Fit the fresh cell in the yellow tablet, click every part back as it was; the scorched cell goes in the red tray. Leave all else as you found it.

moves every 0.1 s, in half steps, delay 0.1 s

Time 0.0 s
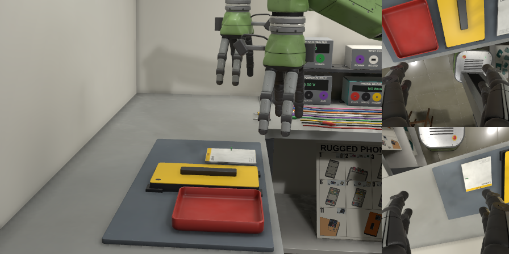C513 R525550584500600500468500405126t518426647i518574647m482574647r482426647e599503600 L539556493500600500532500595126t518574647i518426647m482426647r482574647e609514517

R502498500 L502498500
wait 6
B500501501
B500507504
B500518510
B499529517
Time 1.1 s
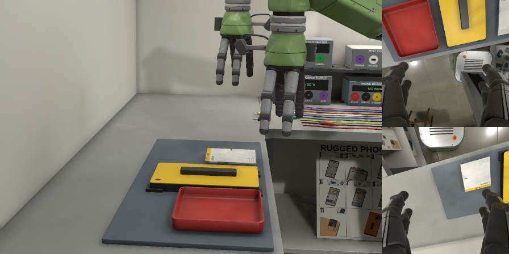C513 R525550583500600500469500405126t518426647i518574647m482574647r482426647e599503599 L539555492500600499531501595126t518574647i518426647m482426647r482574647e609514516

B498539523
B498547528
B498554531
L502500498 B498557534
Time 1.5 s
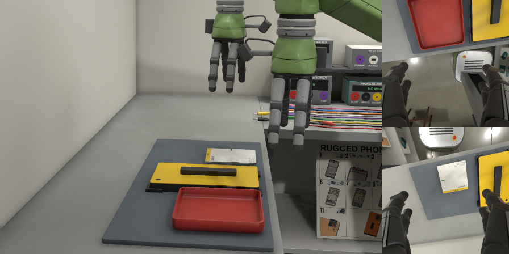C513 R518550558500600500476500403126t518426647i518574647m482574647r482426647e592503582 L539556468500600499525501597126t518574647i518426647m482426647r482574647e607514500

B497558534
Le498516500 B497557534
B498553532
B498547528
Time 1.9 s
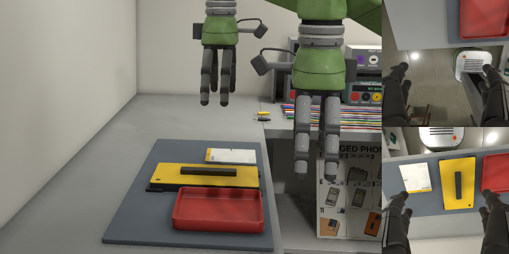C513 R512550522500600500485500401126t518426647i518574647m482574647r482426647e583503555 L542556435500600500515500599126t518574647i518426647m482426647r482574647e607515474

B498540524
B499531518
B500520512
B500509505
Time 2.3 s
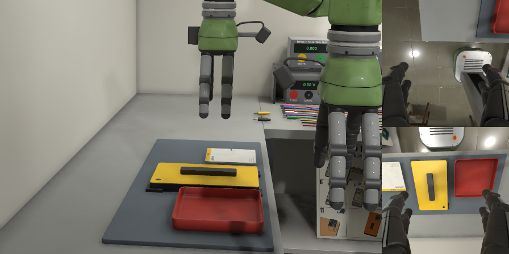C513 R510550499500600501492501400126t518426647i518574647m482574647r482426647e579503534 L546556413500600500508500600126t518574647i518426647m482426647r482574647e608515455

hold
hold
hold
hold
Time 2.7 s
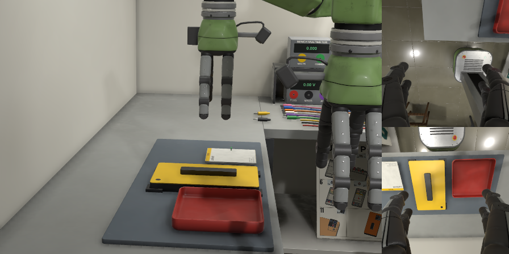C513 R510550499500600500492500400126t518426647i518574647m482574647r482426647e578503532 L546555414500600499508501600126t518574647i518426647m482426647r482574647e608515453

R502500494
hold
hold
hold
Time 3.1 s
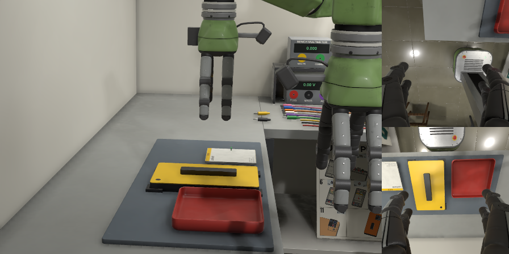C513 R510550498500600500492500400126t518426647i518574647m482574647r482426647e578503532 L546556412500600500508500600126t518574647i518426647m482426647r482574647e608515453

hold
hold
hold
hold
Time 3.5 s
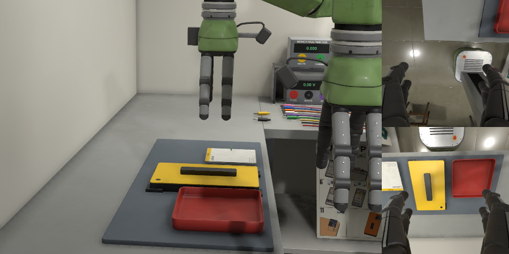C513 R510550498500600500492500400126t518426647i518574647m482574647r482426647e578503531 L546556413500600500508500600126t518574647i518426647m482426647r482574647e608515453

hold
hold
hold
hold
hold
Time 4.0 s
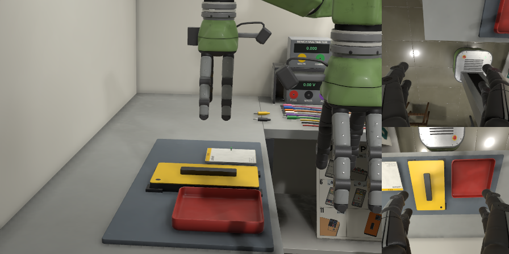C513 R510550498500600500492500400126t518426647i518574647m482574647r482426647e578503531 L546556413500600500508500600126t518574647i518426647m482426647r482574647e608515453

hold
R500502502500488500500t500502500i500498500m500498500r500502500 L486490504502500512500
R498508506500472500500t500508500i500492500m500492500r500508500 L470480509501500524500
R496514510500454500500t500512500i500488500m500488500r500512500 L454470513503500536500
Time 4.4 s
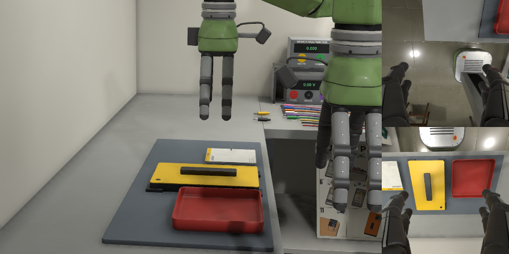C513 R510551498500600500495500400126t518427647i518573647m482573647r482427647e578503531 L545555413497600500508500600126t518574647i518426647m482426647r482574647e608515453

R496518512500440500500t500510500i500489500m500489500r500511500 L444466517505500542500
R494520512500432500500t500508500i500489500m500489500r500511500 L436462517505500548500
R494520514498430500500t500506500i500489500m500489500r500511500 L434460517503500550500
R492520514498428502500t500505500i500489500m500489500r500511500 L436460517503500550500
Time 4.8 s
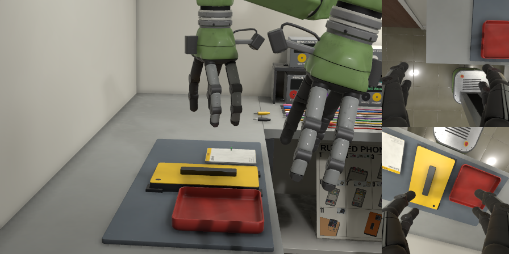C513 R509554500501600500535500406103t518440647i518559647m482559647r482441647e578503532 L532548416469595503508500600126t518574647i518426647m482426647r482574647e610518455

R494520514500428502500t500506500i500489500m500489500r500511500 L436462517505500548500
R494522514500428500500t500507499i500489495m500489495r500511495 L436462517505500550500
R494522514500428500500t500508500i500489491m500489491r500511491 L434462517505500550500
R494520514500428500500t500509499i500488485m500488485r500512485 L434464519505500550500
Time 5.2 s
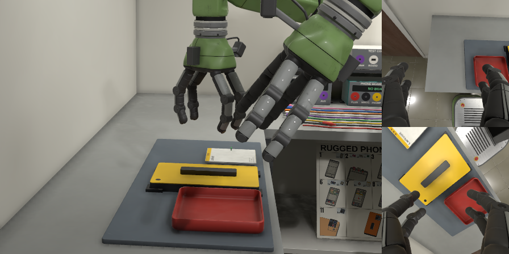C513 R507559503501600500577500436080t518448647i518544646m482544646r482456646e577502533 L517540419439579505508500600126t518574647i518426647m482426647r482574647e614520457

R494520514500430502500t500509495i500489488m500489488r500511488 L434464519505500550500
R494520514500430502500t500509491i500490493m500490493r500510493 L434464517505500550500
R494520516500428500500t500509489i500491498m500491498r500509498 L434464517505500550500
R494520516500428500500t500511489i500496499m500496499r500504499 L434466517505500550500
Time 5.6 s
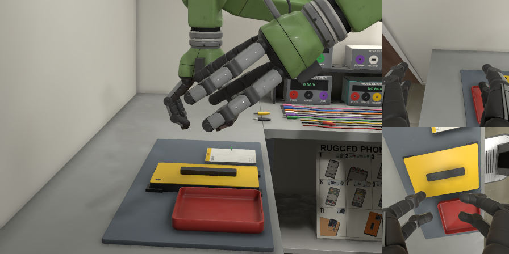C513 R505564505500600500598500482053t518460642i518529631m482529631r482471631e577502534 L502532422416553507508500600126t518574647i518426647m482426647r482574647e616522458

R494520516500428500500t500509493i500496500m500496500r500504500e496488504 L432464517505500550500
R494520516500428500500t500508496i500498500m500498500r500502500e496490504 L432466519503500550500e494510490
R494518516500428500500t500498502i500496499m500496499r500504499 L432466519503500550500
R494520516498428502500t500509496i500483492m500483492r500517492 L432468519505500550500
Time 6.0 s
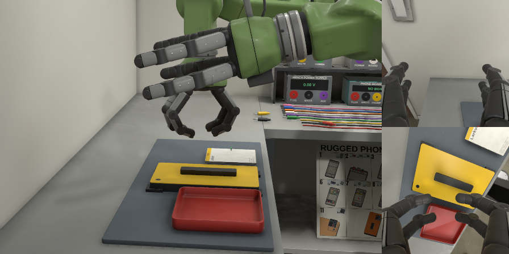C513 R503568509501600500594499534035t518473631i518523631m482524631r482477631e575501534 L487523426402520508508500600126t518574647i518426647m482426647r482574647e615524456

R496520518498428500500t500503499i500499500m500499500r500501500 L438470521505500546500
R496520518500428500500t500503499i500505502m500505502r500495502 L471482539503498530500
R496518516500430500500 L507492562
R498516518500432502500 L526496575
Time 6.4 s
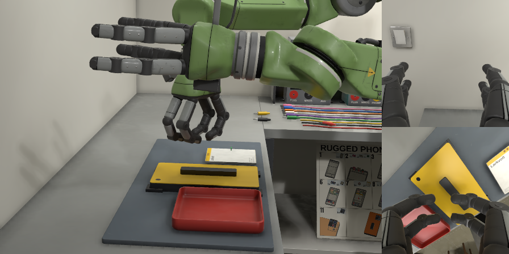C513 R501573512501600500564499577026t518477630i518519629m482519629r482481629e574501535 L474517431401490508508500600126t518574647i518426647m482426647r482574647e610527451

R498514518500436502500 L530496579
R498512514500446502500 L528498579
R498510510500458500500 L526500577
R498508508500470500500 L524500575
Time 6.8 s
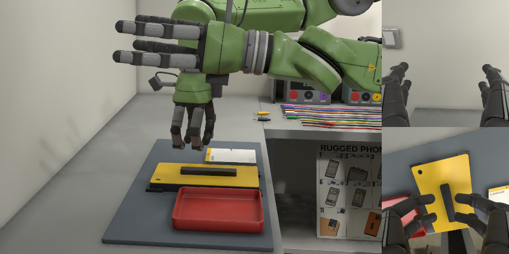C513 R500576515500600500524500597030t518477630i518523630m482523630r482477630e573500536 L480517446401489507507500600126t518574647i518426647m482426647r482574647e619525450

R498504506500480500500 L530500573500502498500
L557502555500502494500
L587508538498500488500
R504498500 L607512528498500484500
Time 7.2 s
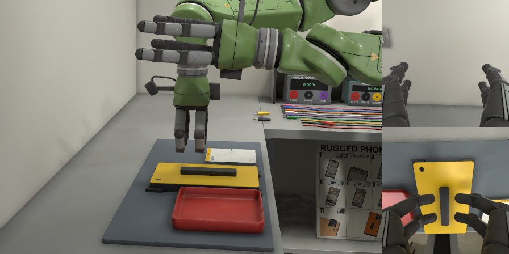C513 R499577516501600500508499600030t518477630i518523630m482523630r482477630e573500536 L487518460401492508508500600126t518574647i518426647m482426647r482574647e626519445

L615516529498500482500
L613524532498502482500e546442397
R500500500 L607534538498502480500e507474368
Re500496500 L593550546498500480500
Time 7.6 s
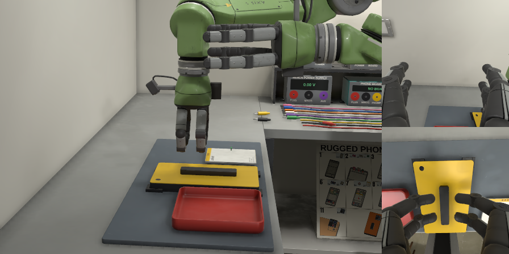C513 R500577516500600500508500600030t518477630i518523630m482523630r482477630e572500536 L510522467400505508508500600126t518574647i518426647m482426647r482574647e640503430

L577566558498500480500
L559576567498500480500
L544586575496500480500
L538588579496500480500
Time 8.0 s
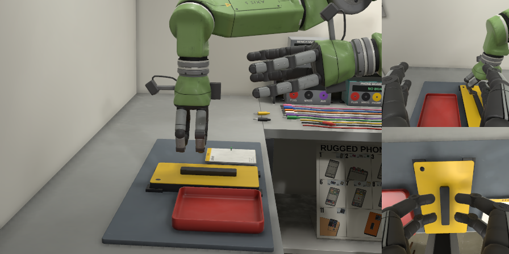C513 R500577516500600501508499600030t518477630i518523630m482523630r482477630e572500536 L526535478402519508508500600126t518574647i518426647m482426647r482574647e623503408

L538586581498500478500
L540586579498500478500
L538586575498500478500
L535582569498500480500
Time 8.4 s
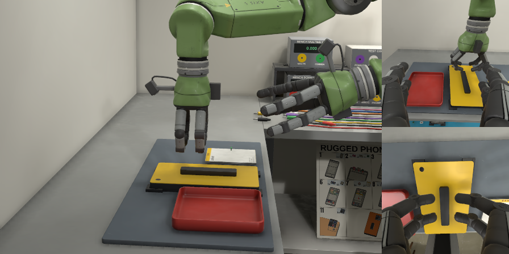C513 R500577516500600501508499600030t518477630i518523630m482523630r482477630e573500536 L534554494406533507508500600126t518574647i518426647m482426647r482574647e607512417

L533576565498500480500
L529566555498500482500
L523552547498502486500
L517538532500502488500
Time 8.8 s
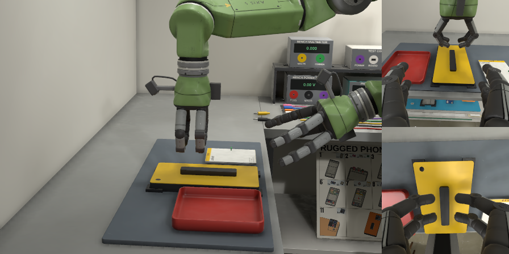C513 R500577516500600501508499600030t518477630i518523630m482523630r482477630e572500536 L540570508411545506507500600126t518574647i518426647m482426647r482574647e603518431

L514526522
L508512512500500496500
hold
hold
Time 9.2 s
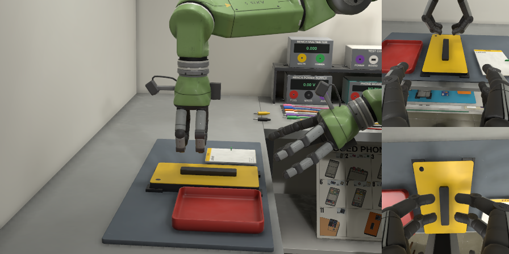C513 R500577516500600500508499600030t518477630i518523630m482523630r482477630e572500536 L543577513413549506508500600126t518574647i518426647m482426647r482574647e602520437

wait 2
Le502530486
R504498500 Le502530486
L502498498
hold
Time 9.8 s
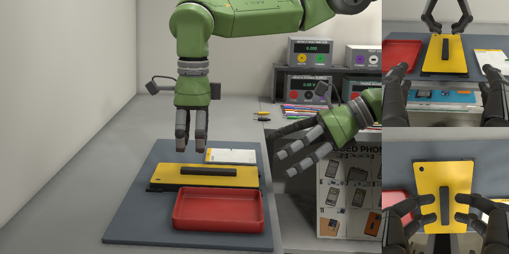C513 R500577516500600500508499600030t518477630i518523630m482523630r482477630e573500536 L543577513414550507508500600126t518574647i518426647m482426647r482574647e602519437

R502498500
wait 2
R502498500 L502498502
Re500504500 Le500506498
Re502510500 Le500512494
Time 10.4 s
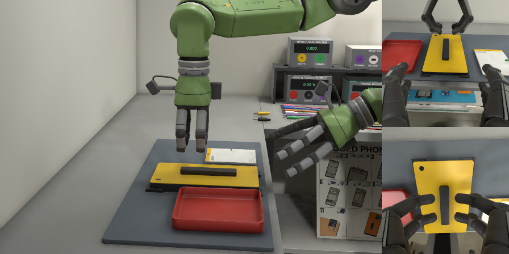C513 R500577516500600500508499600030t518477630i518523630m482523630r482477630e573500536 L543577513414550507508500600126t518574647i518426647m482426647r482574647e602519436

R502498500e502514500 Le500516492
Re502514500 Le500518492
Re500518500 L502498500e502522492
R502498500e500520500 L502498498500500500500e502522492
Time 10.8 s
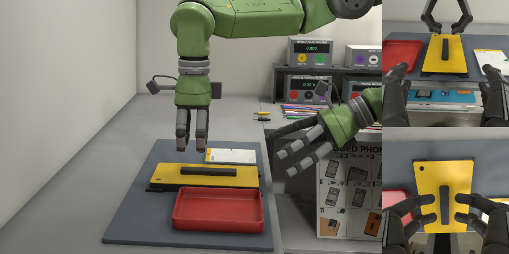C513 R500577516500600500508500600030t518477630i518523630m482523630r482477630e573502537 L543576513414550507508500600126t518574647i518426647m482426647r482574647e602522435

Re500518500 Le502520492
Re500514500 Le502518496
Re500512500 Le502516498
Re498510500 Le502512498
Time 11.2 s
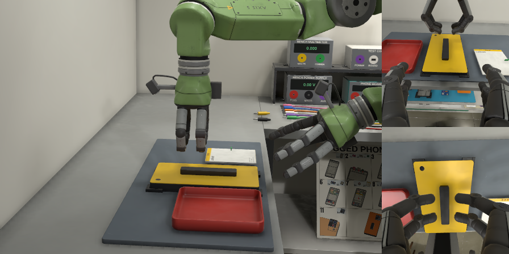C513 R500577516500600500508500600030t518477630i518523630m482523630r482477630e574506537 L543576513414550507508500600126t518574647i518426647m482426647r482574647e602527434

Re498508500 Le502510498
Re498506500 Le502508500
Re498504500 Le502508500
Re498504500 Le502506500
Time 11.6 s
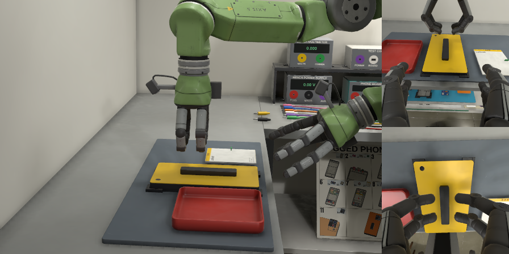C513 R500577516500600500508499600030t518477630i518523630m482523630r482477630e574508537 L543576513414550507508500600126t518574647i518426647m482426647r482574647e602529433

Re498504500 L502500502e502506500
Re498504500 Le502504500
Re498502500 Le502504500
Re500510500 Le500512498
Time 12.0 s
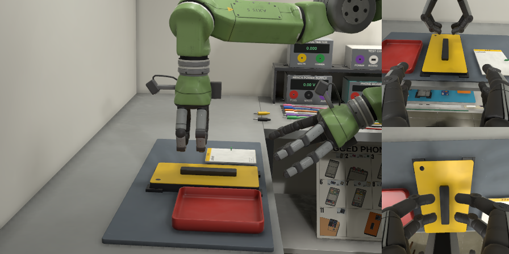C513 R500577516500600501508499600030t518477630i518523630m482523630r482477630e574509537 L543576513414550507508500600126t518574647i518426647m482426647r482574647e602530433

Le500518496
hold
hold
hold
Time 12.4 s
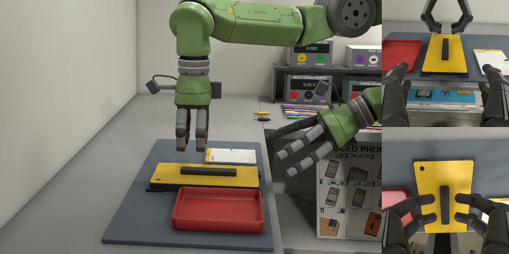C513 R500577516500600500508500600030t518477630i518523630m482523630r482477630e574511537 L543576513414550507508500600126t518574647i518426647m482426647r482574647e602533433

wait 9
R502498500 L502498500
hold
hold
L502500500
hold
L498500500
L476502503
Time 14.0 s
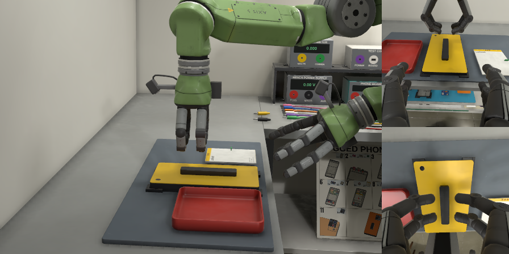C513 R500577516500600500508499600030t518477630i518523630m482523630r482477630e574511537 L543576513414550507508500600126t518574647i518426647m482426647r482574647e602533433

L448504505500500498500
L422506506500500496500
L406510508500500496500
L398510510500502496500
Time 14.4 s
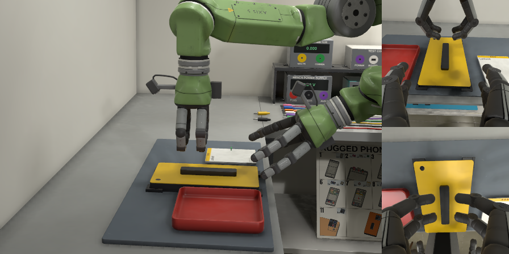C513 R500577516500600501508499600030t518477630i518523630m482523630r482477630e574511537 L530578514415552506508500600126t518574647i518426647m482426647r482574647e604533436

L396512510500502496500
L406516508
L424520506500500498500
L454526503
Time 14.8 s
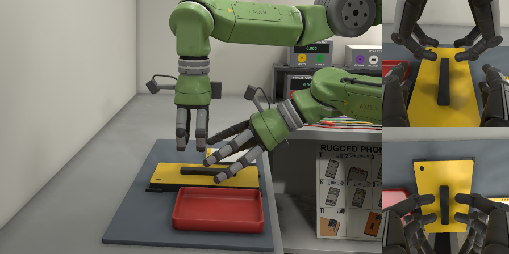C513 R500577516500600500508499600030t518477630i518523630m482523630r482477630e574511537 L510581515416554507508500600126t518574647i518426647m482426647r482574647e603535445

L482526502
L498518500
hold
hold
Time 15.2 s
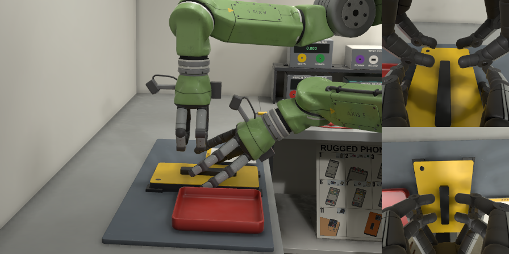C513 R500577516500600500508500600030t518477630i518523630m482523630r482477630e574511537 L505585516416554507508500600126t518574647i518426647m482426646r482574647e601536449

hold
Lt500497500i500503500m500503500r500497500
L502498500t500492500i500509500m500509500r500491500
Lt500488500i500512500m500501500r500488500
L502498500t500490500i500511500m500498500r500492500
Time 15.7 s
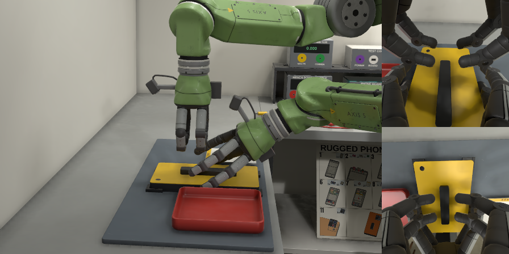C513 R500577516500600500508499600030t518477630i518523630m482523630r482477630e574511537 L505585516416554507508500600119t518568647i518433647m482429646r482569647e601536449

Lt500493500i500511500r500502501
Lt500495500i500510500r500503501
Lt500495500i500504500
Lt500495500i500504500
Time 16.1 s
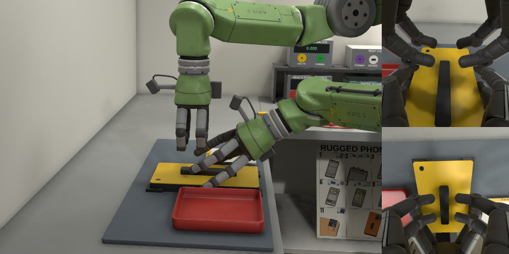C513 R500577516500600500508500600030t518477630i518523630m482523630r482477630e574511537 L505585516416554507508500600095t518557647i518446647m482426646r482570647e601536449

Lt500495500
Lt500496500
Lt500496501i500518500m500521505r500480504
Lt500507500i500501500m500503501r500498500
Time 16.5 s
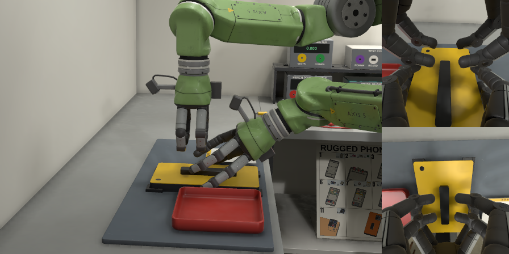C513 R500577516500600500508499600030t518477630i518523630m482523630r482477630e574511537 L505585516416554507508500600086t518552647i518449647m482427646r482569647e601536449

Lt500505499m500499499r500502499
hold
hold
Lt500498500
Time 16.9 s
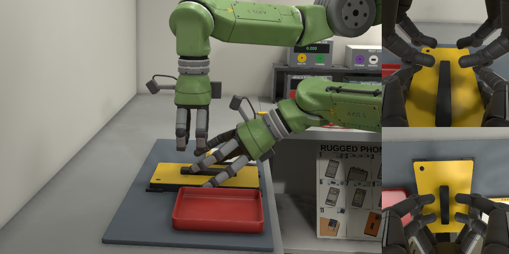C513 R500577516500600500508500600030t518477630i518523630m482523630r482477630e574511537 L505585516416554507508500600088t518554646i518450647m482427646r482570647e601536449

Lt500497500m500500501
Lt500498500i500499500
Lt500501500
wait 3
Lt500492501i500518499m500519505r500481504
Lt500471499i500546490m500552504r500448501
Lt500454491i500564473m500581491r500422487
Lt500460488i500551472m500585486r500418481
